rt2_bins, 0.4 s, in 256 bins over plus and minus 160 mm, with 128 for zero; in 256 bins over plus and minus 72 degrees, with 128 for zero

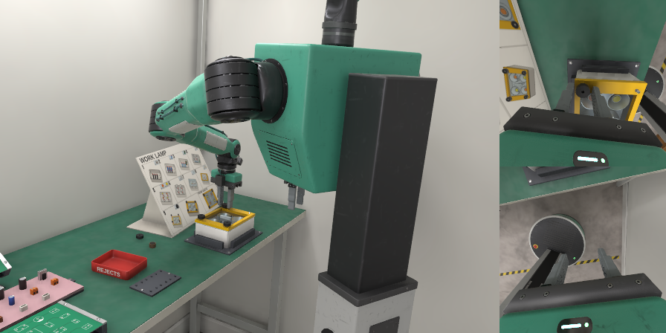R 345 -151 180, 0 0 -100, 50 -87 0, 56. L 640 -56 96, 0 0 -100, -93 -38 0, 34. Base. Camera -737 696 635, 83 -51 -24, -51 -86 6

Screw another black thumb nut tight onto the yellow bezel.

0 128 128 128 128 128 128 126 127 128 127 128 128 211 177 128 128 128
